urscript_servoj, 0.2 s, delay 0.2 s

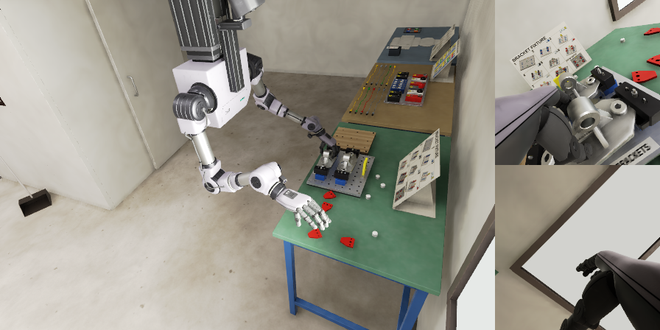R joints 0 0 120 -14 -52 5, 535 -314 405, 51 -19 -84, 85 -7 53, 96, tips 15 -12 123, 26 105 124, 5 106 125, -16 106 122, -40 102 103. L joints -17 36 81 54 -30 -18, 348 495 85, 1 -7 -100, -100 4 -1, 48, tips 15 -15 124, 23 -78 125, 5 -78 126, -11 -40 66, -27 -38 59. Torso joints 767. Base. Camera 757 -930 1152, -47 65 -60, 86 49 -13
servoj([0.0001, 0.0002, 2.0960, -0.2471, -0.9077, 0.0941]) # right
rq_move(0) # right
set_thumb([0.015, -0.012, 0.123]) # right
set_index([0.026, 0.105, 0.124]) # right
set_middle([0.005, 0.106, 0.125]) # right
set_ring([-0.016, 0.106, 0.122]) # right
set_little([-0.040, 0.102, 0.103]) # right
servoj([-0.2978, 0.6244, 1.4174, 0.9382, -0.5214, -0.3119]) # left
rq_move(128) # left
set_thumb([0.015, -0.015, 0.124]) # left
set_index([0.023, -0.078, 0.125]) # left
set_middle([0.005, -0.078, 0.126]) # left
set_ring([-0.011, -0.040, 0.066]) # left
set_little([-0.027, -0.038, 0.059]) # left
set_torso([0.767])
set_base([0.000, 0.000, 0.0000])

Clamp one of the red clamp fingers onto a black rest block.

servoj([-0.4154, 0.7438, 1.6142, 0.8475, -0.5352, -0.0649]) # left
set_index([0.023, -0.079, 0.125]) # left
set_middle([0.005, -0.079, 0.126]) # left
set_little([-0.028, -0.038, 0.059]) # left
set_base([0.000, 0.000, -0.0002])
